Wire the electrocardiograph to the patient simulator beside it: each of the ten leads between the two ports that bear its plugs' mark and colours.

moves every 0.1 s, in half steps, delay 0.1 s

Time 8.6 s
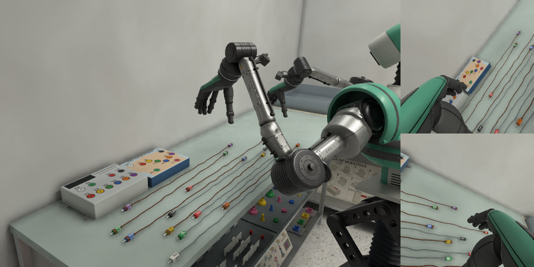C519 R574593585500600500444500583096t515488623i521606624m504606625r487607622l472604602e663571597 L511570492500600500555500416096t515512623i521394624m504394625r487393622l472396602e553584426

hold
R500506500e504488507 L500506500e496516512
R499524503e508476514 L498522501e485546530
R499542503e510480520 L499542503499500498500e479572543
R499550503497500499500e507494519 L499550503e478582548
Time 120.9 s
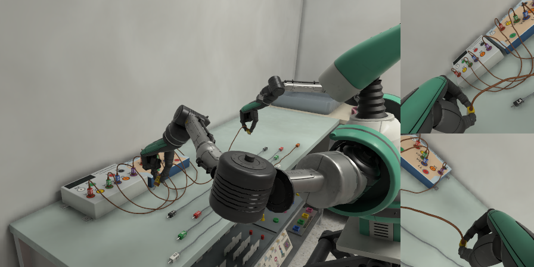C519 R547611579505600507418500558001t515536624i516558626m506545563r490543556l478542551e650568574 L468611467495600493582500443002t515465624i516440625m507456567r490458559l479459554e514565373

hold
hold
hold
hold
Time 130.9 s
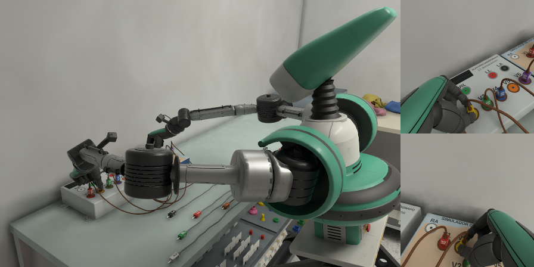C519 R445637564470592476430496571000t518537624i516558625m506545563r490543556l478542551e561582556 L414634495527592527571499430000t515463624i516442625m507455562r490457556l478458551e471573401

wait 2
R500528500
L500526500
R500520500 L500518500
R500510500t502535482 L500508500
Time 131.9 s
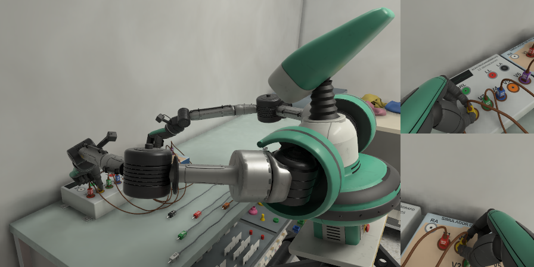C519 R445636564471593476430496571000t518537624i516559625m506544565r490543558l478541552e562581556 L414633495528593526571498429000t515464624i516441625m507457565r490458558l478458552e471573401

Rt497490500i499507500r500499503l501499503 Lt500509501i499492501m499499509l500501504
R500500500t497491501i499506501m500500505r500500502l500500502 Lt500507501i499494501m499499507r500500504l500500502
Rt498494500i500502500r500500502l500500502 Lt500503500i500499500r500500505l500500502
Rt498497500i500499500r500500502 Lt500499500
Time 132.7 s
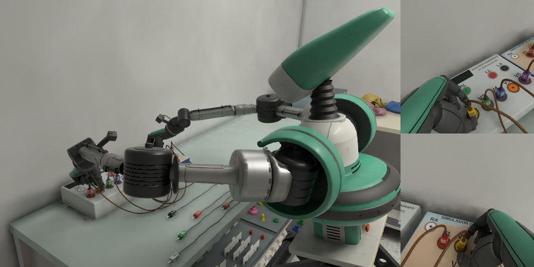C519 R445637564471593476430497571014t514525624i515565625m506544574r490541566l479539558e562582556 L414633494528593525571498429012t515472624i515434625m506456577r490460567l478461559e471573401

R500490500 L499498498m500500498
R502478503t501502500 L498486497
R507458507 L495462493r500500501
R514436510500498497500t501502500e517466510 L493436490498500501500m500501499
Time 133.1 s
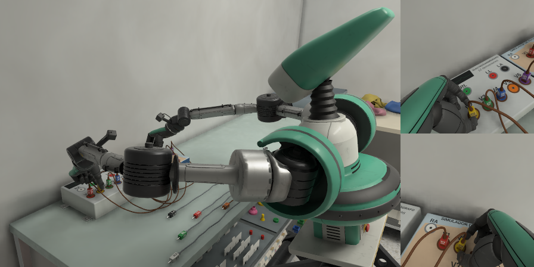C519 R445635565471593476430497571013t514527624i515565625m506544574r490540566l479539559e562581556 L414632494528593525571498429011t515472624i515435625m506456575r490460569l478461559e471572401

R541430517507498493500e532454521 L502428482493498507500r500500499
R574436526517496486500 L518438470483498514500r500500498
R605458531526496477500 L538460464473496521500
R620472535529494472500 L547474462468494527500r500500498
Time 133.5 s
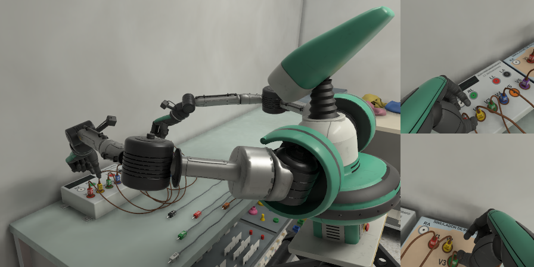C519 R456621569478596483428496569011t515528624i515565625m506544574r490540566l479539559e573570563 L415618489521596518572497430011t515472624i515435625m506457574r490460568l478461559e473562394

R627484538531494468500e582464530 L551486462466494529500r500500498
R628488537533494467500e580466524 L550490460466496529500e517466471
R628488537533494467500e581472519 L552492459463496528500e511484478
R628488537533494467500 L552490459463494528500e507494483
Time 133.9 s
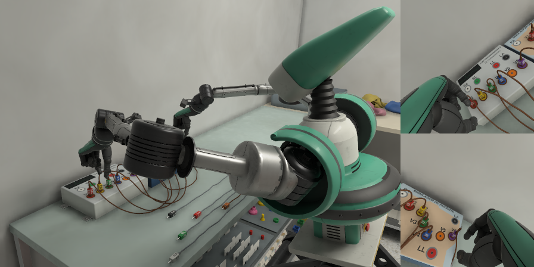C519 R483617578498600505425495566011t515529624i515565625m506544574r490540566l479539559e590564568 L425615480500600495575497434011t515472624i515435625m506457574r490460566l478461559e477555388

R628486537533494467500 L551488462465494530500e509484491
R631488537533494467500 L551490462465494530500
R631490537534494469500 L553492460465494530500e505484504
R630490539536494468500 L552492459463494528500e500492507
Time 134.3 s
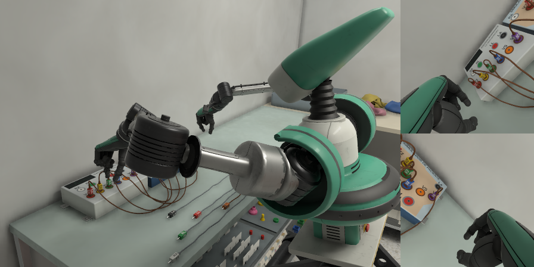C519 R510614587518594529421496561011t515529624i515565625m506544574r490540566l479539559e608563570 L434613471480594471579498438011t515472624i515435625m506457574r490460566l478461559e478552386

R626490536533494467500 L550494460463494528500
R620490536531494468500 L547494462465494527500
R598496529526496474500 L540498470472496522500
R568496521519498482500 L527498479480496514500
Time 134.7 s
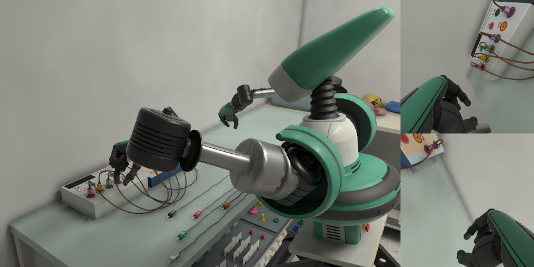C519 R533612595533581549418498558011t515529624i515565625m506544574r490540566l479539559e622566569 L443611463465581452581500441011t515472624i515435625m506457574r490460566l478461559e478550388

R537498511 L514500488487498506500
R512498504504500495500
hold
hold
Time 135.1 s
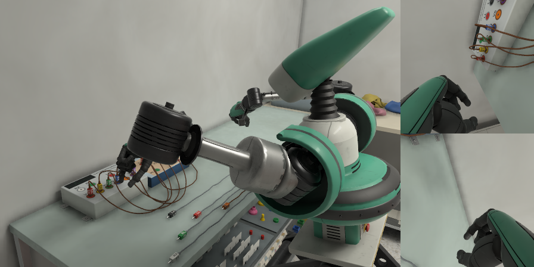C519 R543611598538573556418500557011t515529624i515565625m506544574r490540566l479539559e629569568 L446610459461573444582500442011t515472624i515435625m506457574r490460566l478461559e478548390

hold
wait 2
L503502500
R500500500
hold
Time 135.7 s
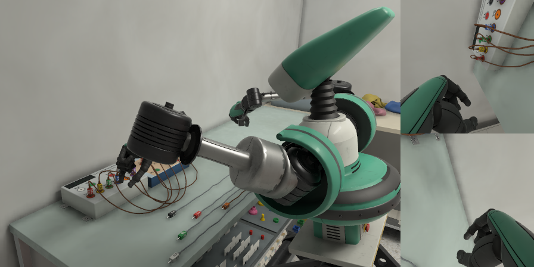C519 R542611598539573556418500557011t515529624i515565625m506544574r490540566l479539559e629569568 L446611460461573444582500442011t515472624i515435625m506457574r490460566l478461559e478548391

hold
hold
B498496500
B495490500
B491483500
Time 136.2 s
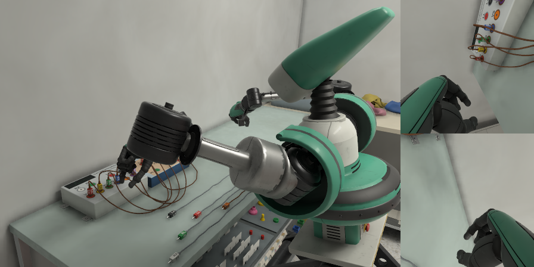C519 R543611598539573556418500557011t515529624i515565625m506544574r490540566l479539559e630569569 L447611460461573444582499442011t515472624i515435625m506457574r490460566l478461559e480548392

B488477500
B484471500
B482466500
B480462500
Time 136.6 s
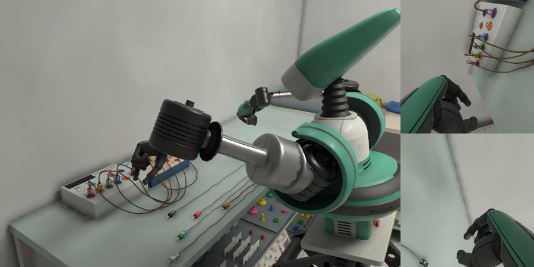C519 R555611604539573556418500557011t515529624i515565625m506544574r490540566l479539559e642569574 L459611466461573444582500442011t515472624i515435625m506457574r490460566l478461559e491548397

B478458500
B476455500
B475452500
B474451500
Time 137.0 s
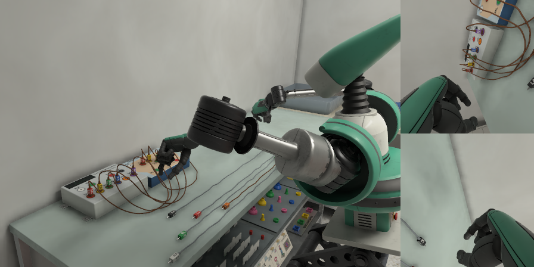C519 R574611614539573556418500557011t515529624i515565625m506544574r490540566l479539559e660569584 L478611476461573444582500442011t515472624i515435625m506457574r490460566l478461559e510548407

B474451500
B474451499
L499500498 B475452499
B476454500
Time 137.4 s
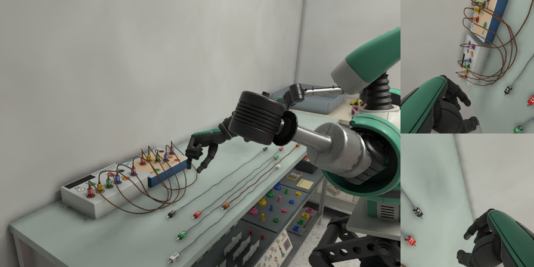C519 R595611625539573556418500557011t515529624i515565625m506544574r490540566l479539559e681569594 L498611487461573444582500442011t515472624i515435625m506457574r490460566l478461559e530548418

B477458500
B479461500
B482466500
B485471500
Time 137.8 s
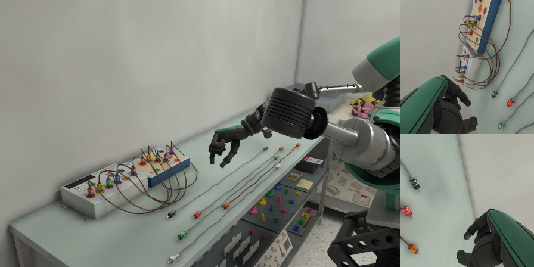C519 R611611633539573556418500557011t515529624i515565625m506544574r490540566l479539559e697569603 L515610495461573444582500442011t515472624i515435625m506457574r490460566l478461559e547548426

B487477500
B491482500
B494489500
hold
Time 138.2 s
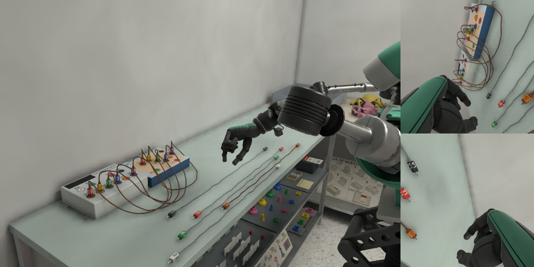C519 R619611637539573556418500557011t515529624i515565625m506544574r490540566l479539559e705569607 L523610499461573444582500442011t515472624i515435625m506457574r490460566l478461559e554548430

hold
hold
hold
hold
